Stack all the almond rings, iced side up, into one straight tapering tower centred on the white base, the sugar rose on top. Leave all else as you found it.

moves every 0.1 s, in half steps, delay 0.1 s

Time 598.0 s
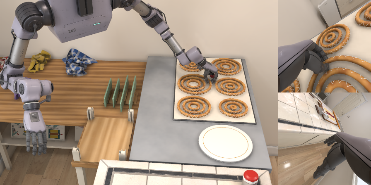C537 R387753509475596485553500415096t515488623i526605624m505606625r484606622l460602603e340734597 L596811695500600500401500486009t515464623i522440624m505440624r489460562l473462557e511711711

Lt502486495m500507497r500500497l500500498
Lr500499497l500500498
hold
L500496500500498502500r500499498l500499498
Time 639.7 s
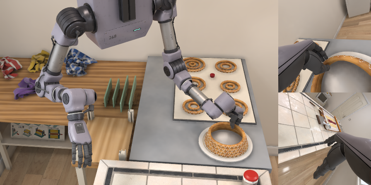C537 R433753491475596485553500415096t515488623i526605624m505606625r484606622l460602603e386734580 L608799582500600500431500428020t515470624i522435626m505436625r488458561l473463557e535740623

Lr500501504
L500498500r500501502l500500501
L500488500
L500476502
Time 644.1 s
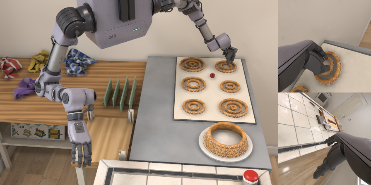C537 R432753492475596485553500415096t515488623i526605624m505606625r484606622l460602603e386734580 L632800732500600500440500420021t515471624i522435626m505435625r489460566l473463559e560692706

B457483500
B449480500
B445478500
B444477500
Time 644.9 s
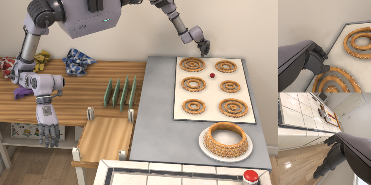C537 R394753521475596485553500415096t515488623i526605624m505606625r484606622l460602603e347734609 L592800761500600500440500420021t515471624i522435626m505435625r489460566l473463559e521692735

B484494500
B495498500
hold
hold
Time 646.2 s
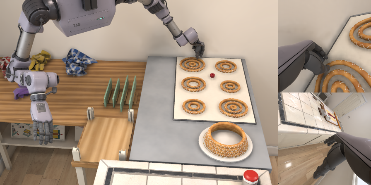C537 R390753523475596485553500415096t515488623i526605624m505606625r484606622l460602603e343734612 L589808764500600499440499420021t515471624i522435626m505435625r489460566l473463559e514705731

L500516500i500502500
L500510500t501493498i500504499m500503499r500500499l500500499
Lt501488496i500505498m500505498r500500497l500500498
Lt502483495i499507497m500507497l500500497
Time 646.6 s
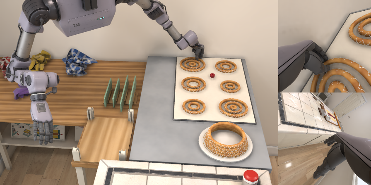C537 R390753523475596485553500415096t515488623i526605624m505606625r484606622l460602603e343734612 L589811764500600500440500420015t515468624i522439625m505437625r489460565l473463559e514708729

Lt501488496m500505498r500500497
Lt501490497i499507498r500500497l500500498
Ll500500498
Lr500500497l500500498
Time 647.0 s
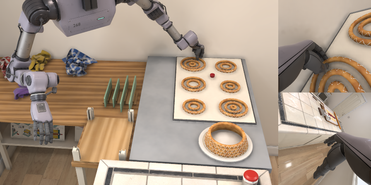C537 R390753523475596485553500415096t515488623i526605624m505606625r484606622l460602603e343734612 L589811764500600500440500420009t515464623i522439624m505440624r489460562l473463556e514708728

Lm500504499r500499497l500500498
hold
Lr500499498l500499498
hold
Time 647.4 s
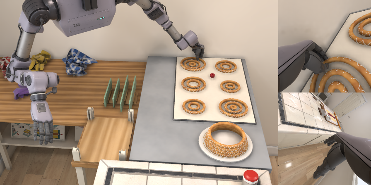C537 R390753523475596485553500415096t515488623i526605624m505606625r484606622l460602603e343734612 L589811764500600500440500420009t515464623i522439624m505440624r488459558l473462553e514708728

L496500498
L498490498496498502500t501490497r500499499l500499499
L500474500494500504500
L506452498491502509500
L507442487487504511500
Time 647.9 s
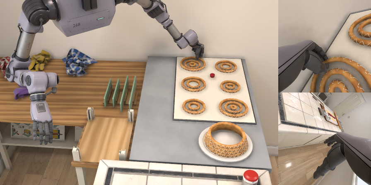C537 R390753523475596485553500415096t515488623i526605624m505606625r484606622l460602603e343734612 L589809764499600498440497420009t515464623i522440624m505440624r488458556l473461552e515704731

L511450465487508511500t502487496m500504499r500499499l500499499
L513462441491512509500
L518476416494518504500
L520488402496522502500
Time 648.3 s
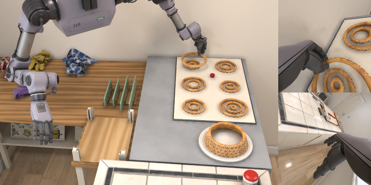C537 R390753523475596485553500415096t515488623i526605624m505606625r484606622l460602603e343734612 L591797754491599490435487425009t515465624i522440624m505441624r488457556l472460551e524684737

L522494396498522502500
L526494392500524502500
L526494394500524500500
L524494392498524500500
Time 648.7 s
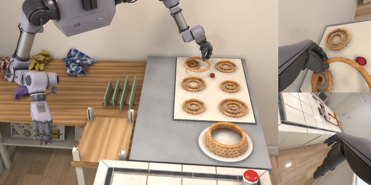C537 R390753523475596485553500415096t515488623i526605624m505606625r484606622l460602603e343734612 L596796732489599492423486437009t515465624i522440624m505441624r488457555l472460551e528684734

L522496392498524500500
L520496392498524500500
L514494393500524500500
L510494391500524500500
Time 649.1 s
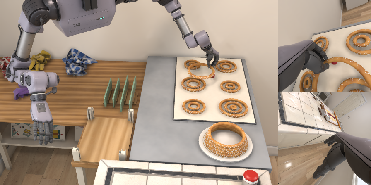C537 R390753523475596485553500415096t515488623i526605624m505606625r484606622l460602603e343734612 L600795708487599493413486452009t515465624i522440624m505441624r488457555l472460551e529691730

L506496391498524500500
L503496389498524500500
L501494390500524500500
L501494390500524500500
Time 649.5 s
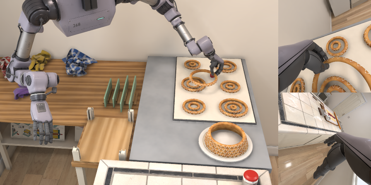C537 R390753523475596485553500415096t515488623i526605624m505606625r484606622l460602603e343734612 L601794685486599496406486469009t515465624i522440624m505441624r488457555l472460551e526705722

L500494392498524500500
L497494390498524500500
L495494388500524500500
L491494390500524500500
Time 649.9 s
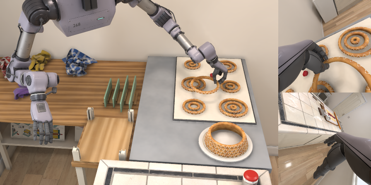C537 R390753523475596485553500415096t515488623i526605624m505606625r484606622l460602603e343734612 L601792664486599497402486484009t515465624i522440624m505441624r488457555l472460551e524715713

L486494395500524500500
L482494393500526500500
L479496391498524502500
L478496395498524502500
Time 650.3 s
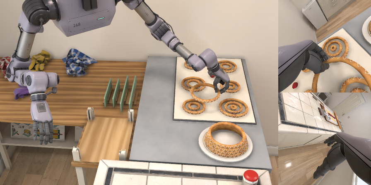C537 R390753523475596485553500415096t515488623i526605624m505606625r484606622l460602603e343734612 L598791640486599501401486503009t515465624i522440624m505441624r488457555l472460551e520727696

L476494396500524500500
L474494394500524500500
L474494394500524500500
L474494396500524500500
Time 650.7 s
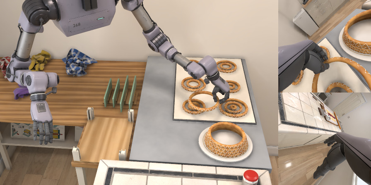C537 R390753523475596485553500415096t515488623i526605624m505606625r484606622l460602603e343734612 L592790614486599503404485523009t515465624i522440624m505441624r488457555l472460551e515734672

L468494396500524500500
L462496397500524500500
L460496401498522500500
L456496401498522500500
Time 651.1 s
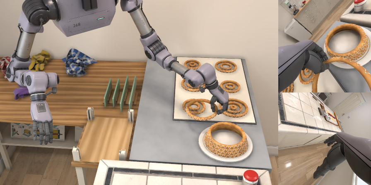C537 R390753523475596485553500415096t515488623i526605624m505606625r484606622l460602603e343734612 L584789592487599506409485540009t515465624i522440624m505441624r488457555l472460551e510734653

L454496403500524500500
L452498399500524500500
L454496399500524500500
L456496405500522500500
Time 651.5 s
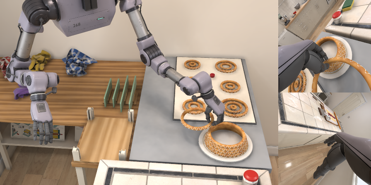C537 R390753523475596485553500415096t515488623i526605624m505606625r484606622l460602603e343734612 L576788572488599508417486554009t515465624i522440624m505441624r488457555l472460551e505732641

L457496409500520500500
L459496417500518502500
L471498442500514500500
L485498467498508500500
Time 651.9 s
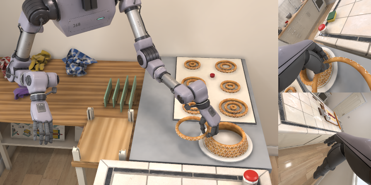C537 R390753523475596485552500415096t515488623i526605624m505606625r484606622l460602603e343734612 L566788551489599510427485567009t515465624i522440624m505441624r488457555l472460551e502725624

L493500487
L498500494500502500500
hold
hold
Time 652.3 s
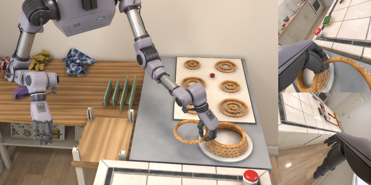C537 R390753523475596485553500415096t515488623i526605624m505606625r484606622l460602603e343734612 L564788548490599510429486569009t515465624i522440624m505441624r488457555l472460551e502724623

hold
hold
L502498500
L504498500t501487495i500505499m500504498
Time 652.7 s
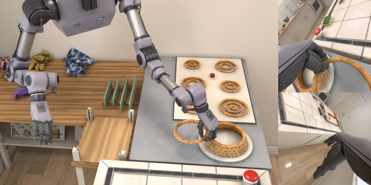C537 R390753523475596485553500415096t515488623i526605624m505606625r484606622l460602603e343734612 L564788548490599510429486569009t515465624i522440624m505441624r488457555l472460551e502724623

hold
hold
hold
B502504500
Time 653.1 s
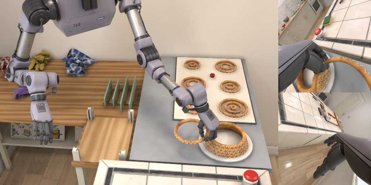C537 R390753523475596485553500415096t515488623i526605624m505606625r484606622l460602603e343734612 L565788548490599510429486569009t515464623i522440625m505441624r488457555l472460551e502723622

B507513500
B513526500
B519538500
B524548500
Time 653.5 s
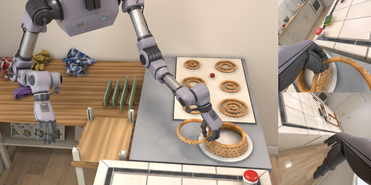C537 R396753524475596485553500415096t515488623i526605624m505606625r484606622l460602603e349734612 L570788549490599510429486569009t515464623i522440625m505441624r488457555l472460551e508723623

B526552501
B525552501
B523548500
B520540500
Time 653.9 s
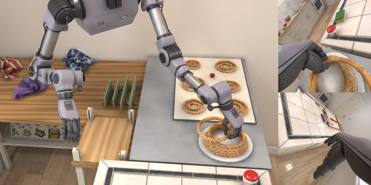C537 R424753526475596485553500415096t515488623i526605624m505606625r484606622l460602603e379734615 L598787552490599510429486569009t515464623i522440625m505441624r488457555l472460551e538723626

B514528500
B507515500
L494502500
hold
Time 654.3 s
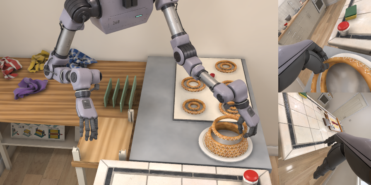C537 R436753528475596485553500415096t515488623i526605624m505606625r484606622l460602603e388734616 L610787553490599510429486569009t515464623i522440625m505441624r488457555l472460551e547723627

hold
hold
hold
hold
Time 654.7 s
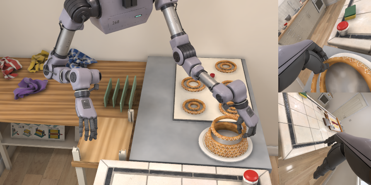C537 R435753528475596485553500415096t515488623i526605624m505606625r484606622l460602603e388734616 L609788553490599510429486569009t515464623i522440625m505441624r488457555l472460551e547724627

L500506498
L498514498
L496522496500500498500
L496528496498500496500
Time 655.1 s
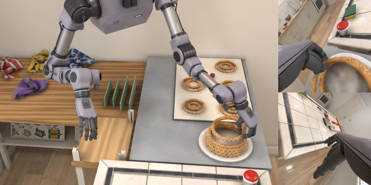C537 R435753528475596485553500415096t515488623i526605624m505606625r484606622l460602603e388734616 L609789553490599510429486569009t515464623i522440625m505441624r488457555l472460551e547723627

L496524498493500492500
L496518502489500489500
L496514504487500489500
L498512502489500491500t501490497i500504499m500503499
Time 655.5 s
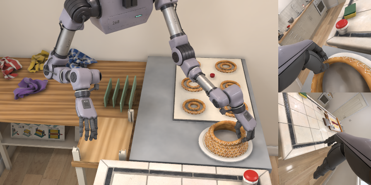C537 R435753528475596485553500415096t515488623i526605624m505606625r484606622l460602603e388734616 L609794552495600505428493569009t515464623i522440625m505441624r488457555l472460551e545725628

L500506500493500492500t500497499i500502499m500501499
Lt500501500i500500499m500500499
Lt500501500i500499500
Lt500501500m500499500
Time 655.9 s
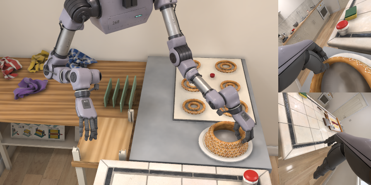C537 R435753528475596485553500415096t515488623i526605624m505606625r484606622l460602603e388734616 L609796552500600500428500570011t515466623i522439625m505440624r488457555l472460551e543727631

Lt500501500i500499500
Lt500502500i500498500m500498500
Lt500502500
Lt500502500r500501502l500501502
Lt500503501m500499501r500502506l500501504
Li500499500m500498501r500502507l500501504
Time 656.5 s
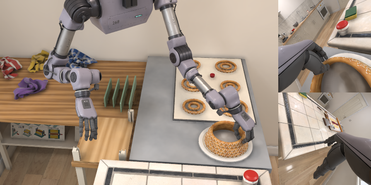C537 R435753528475596485553500415096t515488623i526605624m505606625r484606622l460602603e388734616 L609796552500600500428500570016t515468623i522436625m505437624r488458557l472461552e543727631

Lt500502501m500498501r500502506l500501505
Lt500501500r500501505l500501504
L498500500l500501504
L496500500
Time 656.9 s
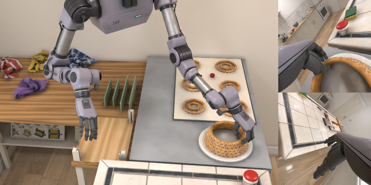C537 R435753528475596485553500415096t515488623i526605624m505606625r484606622l460602603e388734616 L609796552500600500428500570020t515470624i522435625m505436625r489460564l473462557e543727631

Lr500500501
hold
hold
L500490500
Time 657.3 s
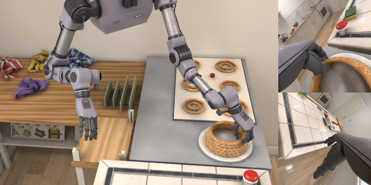C537 R435753528475596485553500415096t515488623i526605624m505606625r484606622l460602603e388734616 L608796552500600500428500570020t515471624i522435625m505435625r489460566l473462559e542728631

L500476502
L503464508t501496500i500501500m500501500
L505460518t501500500i500500501m500500501
L513470537t500497500i500501500m500501500
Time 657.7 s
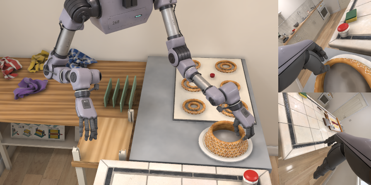C537 R435753528475596485553500415096t515488623i526605624m505606625r484606622l460602603e388734616 L608790553501600500428500570018t515469624i522436625m505436625r489460566l473462559e541729633

L520486557t500502500i500499500m500500501
L528496578i500500499m500500499
L533500590m500499500
L534504596
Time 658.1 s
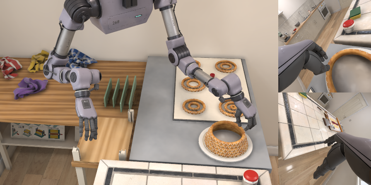C537 R435753528475596485553500415096t515488623i526605624m505606625r484606622l460602603e388734616 L613787567501600500428500570019t515470624i522436625m505436625r489460566l473462559e542734643

L536508596
L533512594
L536518596i500500501
L533524594
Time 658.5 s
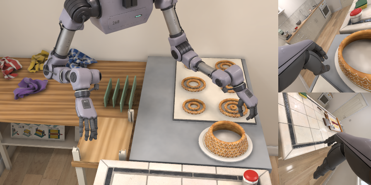C537 R435753528475596485553500415096t515488623i526605624m505606625r484606622l460602603e388734616 L622789591500600500428500570020t515471624i522435625m505435625r489460566l473462559e548738666

L533528592
L531532592
L531532586
L528532576
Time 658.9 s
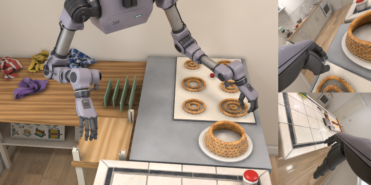C537 R435753528475596485553500415096t515488623i526605624m505606625r484606622l460602603e388734616 L629796610500600500428500570020t515471624i522436626m505435625r489460566l473462559e554736684

L523532560
L513526537
L505520516
L500512504
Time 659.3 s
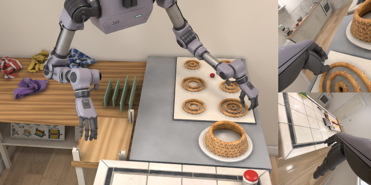C537 R435753528475596485553500415096t515488623i526605624m505606625r484606622l460602603e388734616 L632801619500600500428500570020t515471624i522436626m505435625r489460566l473462559e556734689

hold
hold
L500510498
L500522496500500502500
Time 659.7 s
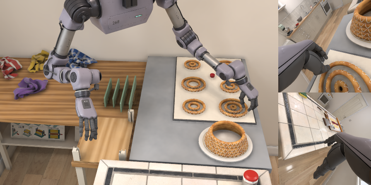C537 R435753528475596485553500415096t515488623i526605624m505606625r484606622l460602603e388734616 L632803619500600500428500569020t515471624i522436626m505435625r489460566l473462559e556734688

L500528496
L502530498
L500528500
L500520498t500499500i500503500m500502500
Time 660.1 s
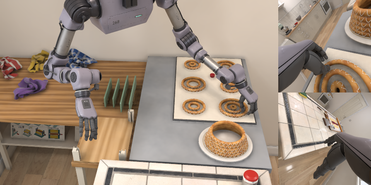C537 R435753528475596485553500415096t515488623i526605624m505606625r484606622l460602603e388734616 L632809619499600500428499570020t515471624i522436626m505435625r489460566l473462559e556735685

L500514500i500502500m500501500
L500508500t500494499i500504499m500503499r500500499l500500499
Lt501488497i500506498m500505498r500500497l500500497
Lt501486496i499507498m500506498
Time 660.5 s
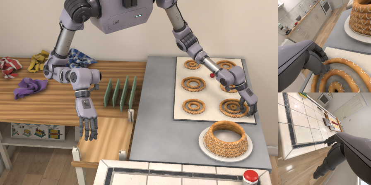C537 R435753528475596485553500415096t515488623i526605624m505606625r484606622l460602603e388734616 L632811618500600500428500570015t515468624i522439625m505437625r489460565l473462559e555735683

Lr500500497
Li499507498m500505498r500500497l500500498
Ll500500498
Lt501490497r500500497l500500498
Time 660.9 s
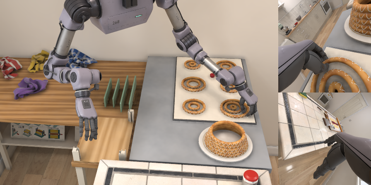C537 R435753528475596485553500415096t515488623i526605624m505606625r484606622l460602603e388734616 L632811618500600500428500570010t515465623i522440625m505440624r489460561l473462555e555735683

Lr500499497l500499498
hold
Lr500499498l500499498
L498500502
L498490502504500504500i499507498r500499498l500499498
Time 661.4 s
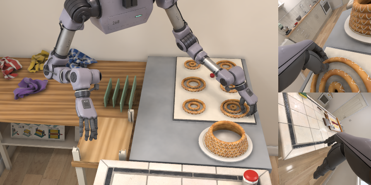C537 R435753528475596485553500415096t515488623i526605624m505606625r484606622l460602603e388734616 L632811618500600500428500570009t515464623i522440625m505440624r488459558l473461553e555735683

L500474500506500506500
L501450492509498507500
L499434484509498511500
L491428465509496509500
